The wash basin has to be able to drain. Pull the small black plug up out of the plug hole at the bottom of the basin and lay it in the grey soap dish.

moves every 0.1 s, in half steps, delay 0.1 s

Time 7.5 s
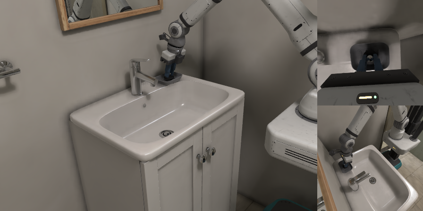C527 R504625575478595522569500572020e576514517

R502510500
hold
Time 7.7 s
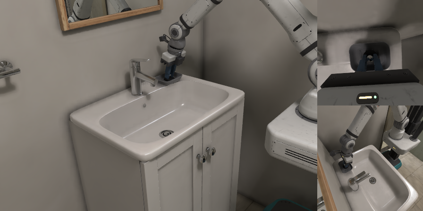C527 R504625575477595522569500572020e576514517

hold
R500506500500500500516
hold
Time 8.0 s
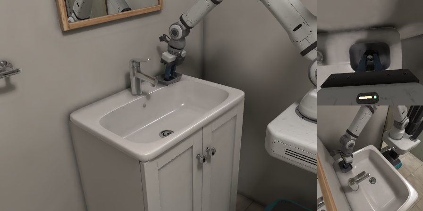C527 R504625575477595522569500572020e576514517

hold
hold
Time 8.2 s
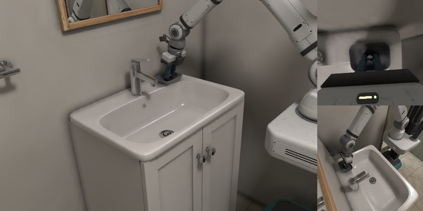C527 R504625575477595522569500572030e576514517

hold
hold
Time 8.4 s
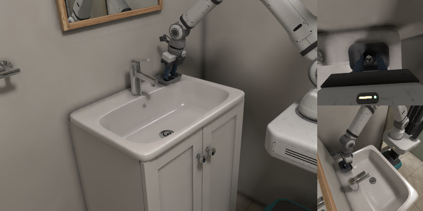C527 R504625575477595522569500572035e576514517

R502492496498500500535
R509464489
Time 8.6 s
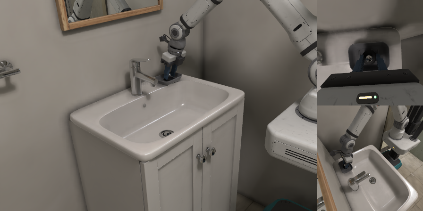C527 R504624575478595521569500572049e576514517

R519430481500500500540
R528408472502500500540
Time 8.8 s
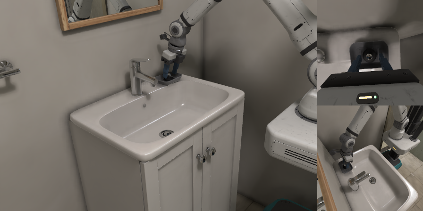C527 R506618573478595521569500572062e580510514

R537406465500500500540
R541414459500500500539
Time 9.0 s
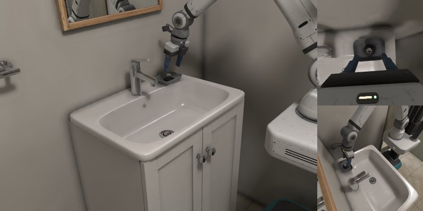C527 R510606568477595522569500572085e585504509

R543426459
R537444465
